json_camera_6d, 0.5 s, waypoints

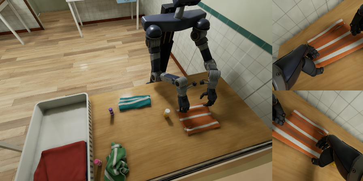R 376 128 972, 9 46 88, 26 84 -47, 46, tips 15 16 124, 21 77 125, 4 77 125, -12 77 122, -28 80 109. L 553 89 998, -15 51 85, -26 -85 47, 46, tips 15 -17 124, 21 -77 126, 4 -77 125, -12 -77 122, -28 -79 109. Base. Camera 1733, -1 -59 -80
{"right": {"position": [0.376, 0.128, 0.972], "rotation": [0.960, -0.276, 0.043, 0.264, 0.845, -0.465], "gripper": 0.046, "thumb": [0.015, 0.016, 0.124], "index": [0.021, 0.077, 0.125], "middle": [0.004, 0.077, 0.125], "ring": [-0.012, 0.077, 0.122], "little": [-0.028, 0.080, 0.109]}, "left": {"position": [0.553, 0.089, 0.998], "rotation": [-0.955, 0.152, -0.256, -0.260, -0.846, 0.466], "gripper": 0.046, "thumb": [0.015, -0.017, 0.124], "index": [0.021, -0.077, 0.126], "middle": [0.004, -0.077, 0.125], "ring": [-0.012, -0.077, 0.122], "little": [-0.028, -0.079, 0.109]}, "base": [0.000, 0.000, 0.000]}

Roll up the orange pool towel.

{"right": {"position": [0.374, 0.126, 0.977], "rotation": [0.961, -0.272, 0.044, 0.263, 0.857, -0.442], "gripper": 0.046, "thumb": [0.015, 0.016, 0.124], "index": [0.021, 0.077, 0.125], "middle": [0.004, 0.078, 0.125], "ring": [-0.013, 0.077, 0.122], "little": [-0.028, 0.080, 0.110]}, "left": {"position": [0.551, 0.086, 1.003], "rotation": [-0.954, 0.154, -0.255, -0.258, -0.858, 0.445], "gripper": 0.046, "thumb": [0.015, -0.017, 0.124], "index": [0.021, -0.078, 0.125], "middle": [0.004, -0.077, 0.125], "ring": [-0.012, -0.077, 0.122], "little": [-0.027, -0.079, 0.109]}, "base": [0.000, 0.000, 0.000]}
